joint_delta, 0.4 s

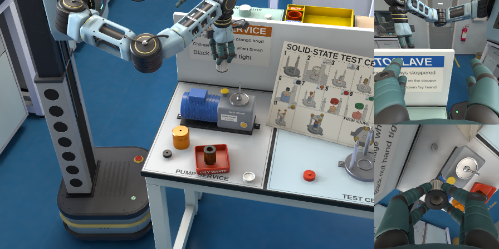R joints 74 33 -65 84 -106 104 -64, 536 -170 1034, -1 0 -100, 33 -94 0, 14, tips 19 -15 130, 19 16 130, -19 15 130, -19 -16 130. L joints 24 27 -9 92 116 -95 20, 440 110 1094, -22 -97 -11, -98 22 -1, 112, tips 19 66 131, 19 -66 131, -19 -66 131, -19 66 131. Torso joints 758. Base. Camera 503 -1634 2050, -5 74 -67, 100 3 -5

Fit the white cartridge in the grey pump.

R569504465322515476339486t499519491i501470483m500471484r501529484 L499500500500500500499500 B500500500
